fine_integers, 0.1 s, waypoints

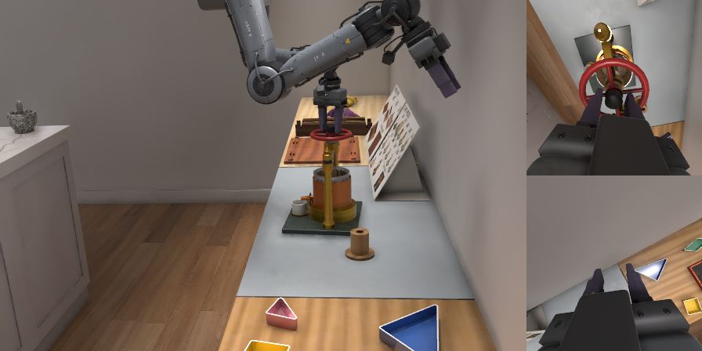R 530 -404 515, 52 -17 -84, -31 -95 0, 43. L 254 95 314, 0 0 -100, 89 -45 0, 41. Base. Camera 300 -1762 758, -14 94 -30, 99 13 -5
53017,-40385,51494,28930,-4651,8547,4251,25411,9476,31438,26756,16379,8,4117,0,0,0

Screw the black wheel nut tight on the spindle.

53031,-40409,51512,29032,-4685,8456,4251,25403,9450,31456,19853,24285,49,4116,-14,-11,1
